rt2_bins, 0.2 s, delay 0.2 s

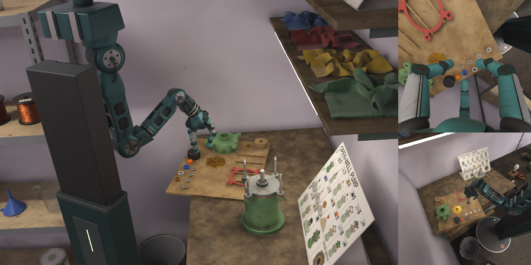R 349 -170 179, 0 0 -100, -60 80 -1, 49, tips 0 -33 152, 28 16 153, -28 16 152. Base. Camera -928 -946 1041, 75 46 -47, 48 -87 -8

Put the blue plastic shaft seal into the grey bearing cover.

0 139 154 104 128 129 154 171 128 128 128 128 128 128 128 128 128 128 128 128
